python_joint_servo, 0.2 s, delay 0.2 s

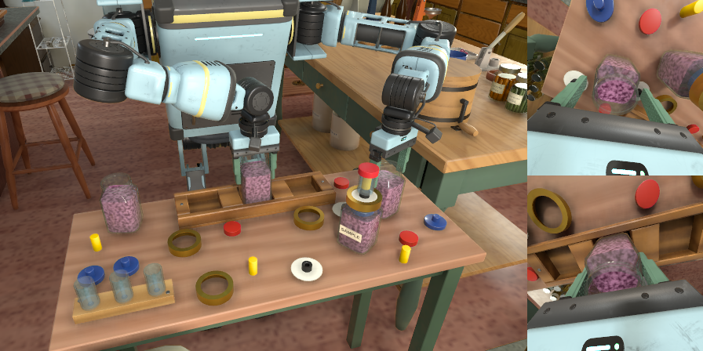R joints 117 10 -108 113 -94 72 -77, 351 11 87, 0 1 -100, 0 -100 -1, 76. L joints 105 60 -91 110 83 -85 72, 459 312 106, 0 1 -100, 37 -93 -1, 96. Torso joints 440. Base. Camera 1166 -198 627, -81 23 -54, 27 96 0
right.servo_j([2.037, 0.176, -1.884, 1.974, -1.634, 1.263, -1.344])
right.gripper.move(0.076)
left.servo_j([1.831, 1.053, -1.583, 1.928, 1.456, -1.478, 1.261])
left.gripper.move(0.096)
torso.move(0.440)
base.move(0.000, 0.000, 0.000)

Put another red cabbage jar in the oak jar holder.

right.servo_j([2.027, 0.174, -1.891, 1.970, -1.643, 1.257, -1.344])
right.gripper.move(0.063)
left.servo_j([1.765, 1.043, -1.602, 1.906, 1.399, -1.415, 1.259])
